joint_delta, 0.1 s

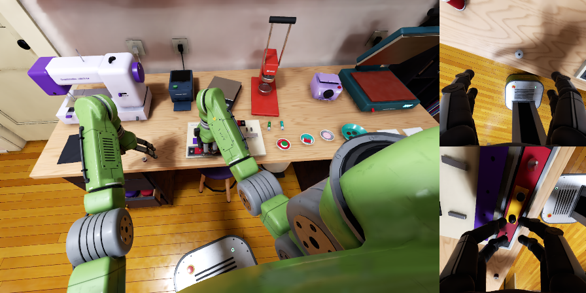R joints -5 -10 66 55 132 143 -49, 509 -128 46, 0 14 -99, -100 -1 0, 18, tips 18 -17 146, 18 17 147, -18 17 146, -18 -17 146. L joints -6 -5 80 35 123 144 -140, 535 146 95, 0 0 -100, 0 -100 0, 126, tips 18 74 147, 18 -74 147, -18 -74 147, -18 74 147. Torso joints 622. Camera 99 -26 696, 51 -21 -84, -37 -93 0

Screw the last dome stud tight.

R500498535441498499313499t500500500i500500500m500500500r500500500
